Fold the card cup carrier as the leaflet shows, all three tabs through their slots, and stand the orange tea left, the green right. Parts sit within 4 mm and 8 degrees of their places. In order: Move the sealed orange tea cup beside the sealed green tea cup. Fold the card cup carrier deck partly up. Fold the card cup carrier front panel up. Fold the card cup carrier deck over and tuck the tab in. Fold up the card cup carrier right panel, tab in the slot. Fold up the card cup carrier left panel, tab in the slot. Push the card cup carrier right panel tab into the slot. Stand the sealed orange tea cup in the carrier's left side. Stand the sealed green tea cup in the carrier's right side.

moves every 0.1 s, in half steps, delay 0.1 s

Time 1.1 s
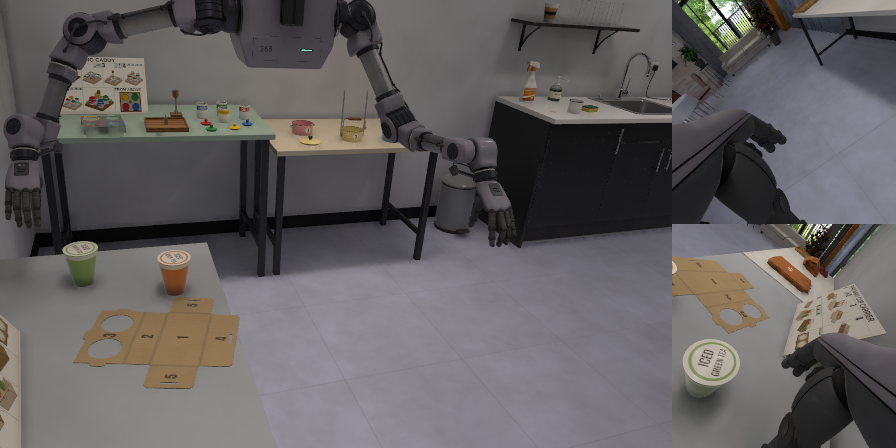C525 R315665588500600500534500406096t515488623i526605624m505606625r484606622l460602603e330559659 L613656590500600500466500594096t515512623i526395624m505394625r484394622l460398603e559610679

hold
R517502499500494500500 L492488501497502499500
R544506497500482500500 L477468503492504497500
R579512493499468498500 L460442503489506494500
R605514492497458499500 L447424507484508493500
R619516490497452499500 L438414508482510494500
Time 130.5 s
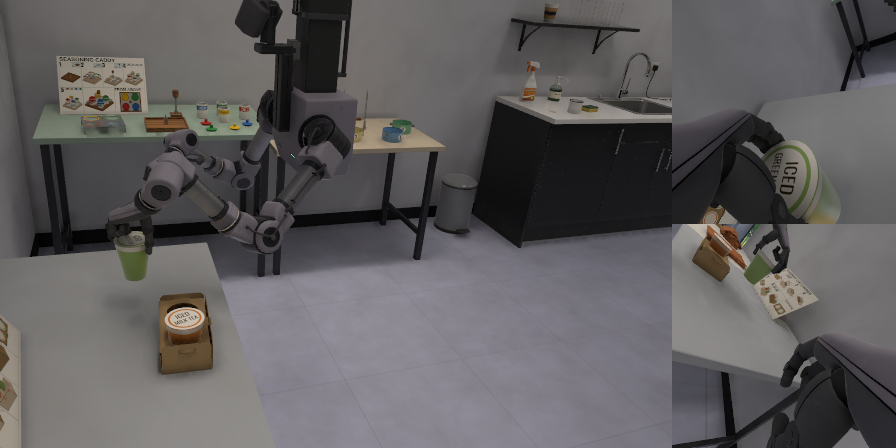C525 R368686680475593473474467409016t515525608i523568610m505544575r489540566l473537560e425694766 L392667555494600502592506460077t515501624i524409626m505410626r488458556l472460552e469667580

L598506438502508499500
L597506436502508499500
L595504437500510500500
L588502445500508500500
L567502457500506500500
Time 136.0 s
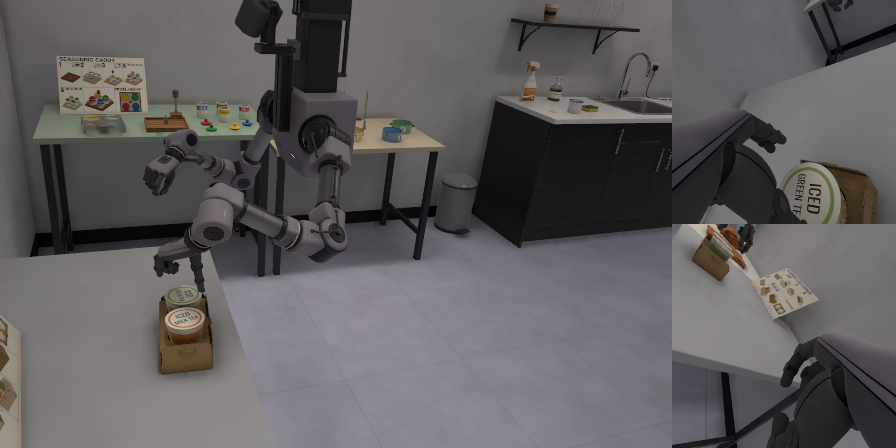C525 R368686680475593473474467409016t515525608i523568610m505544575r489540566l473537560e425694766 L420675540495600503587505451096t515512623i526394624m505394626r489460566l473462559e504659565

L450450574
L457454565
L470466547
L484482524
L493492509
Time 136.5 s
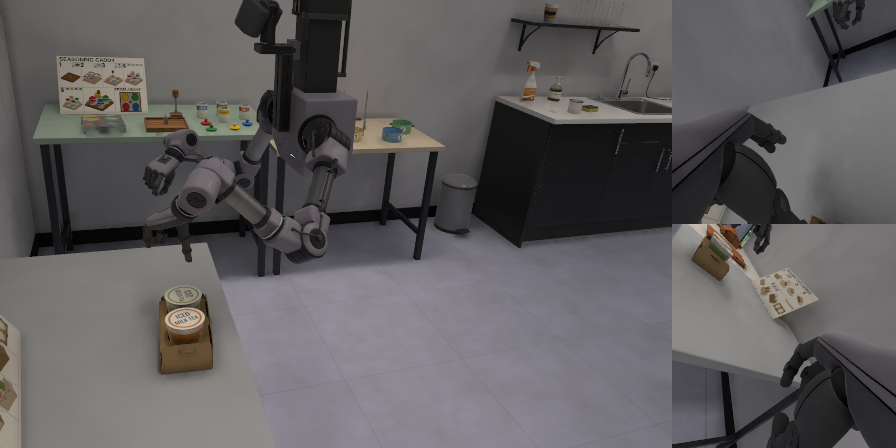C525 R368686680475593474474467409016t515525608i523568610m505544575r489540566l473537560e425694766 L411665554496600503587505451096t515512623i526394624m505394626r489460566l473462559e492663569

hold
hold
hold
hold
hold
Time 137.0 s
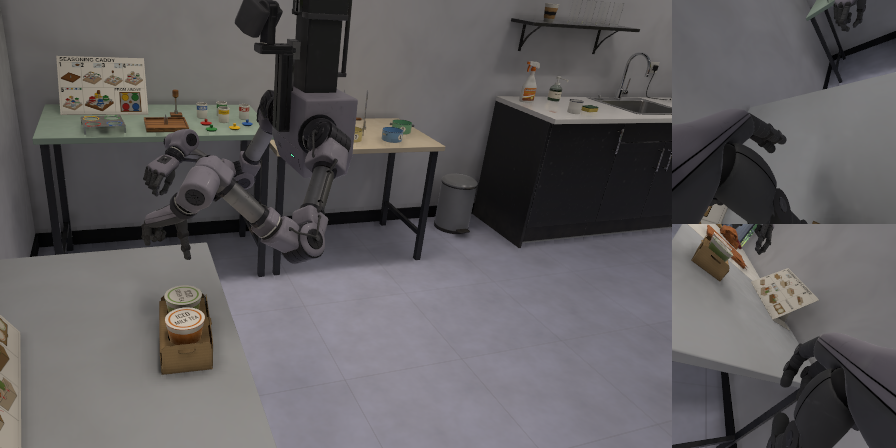C525 R368686680475593473474467409016t515525608i523568610m505544575r489540566l473537560e425694766 L410665554496600503587505451096t515512623i526394624m505394626r489460566l473462559e491663569

hold
hold
hold
hold
hold
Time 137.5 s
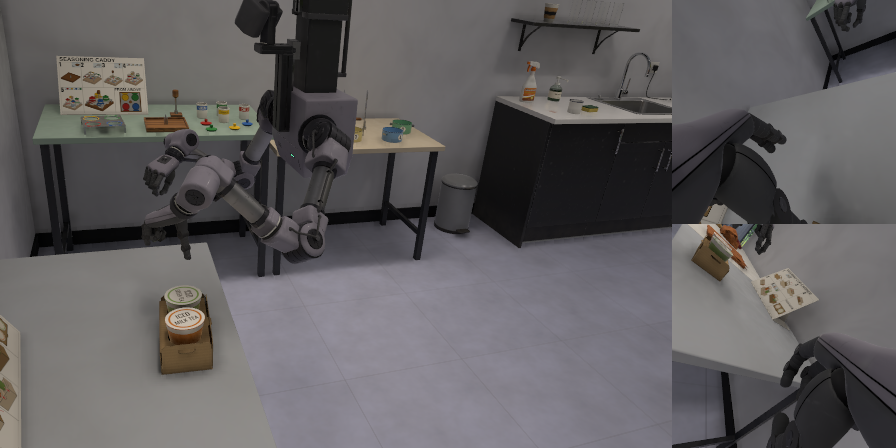C525 R368686680475593473474467409016t515525608i523568610m505544575r489540566l473537560e425694766 L410665554496600503587505451096t515512623i526394624m505394626r489460566l473462559e491663569

done
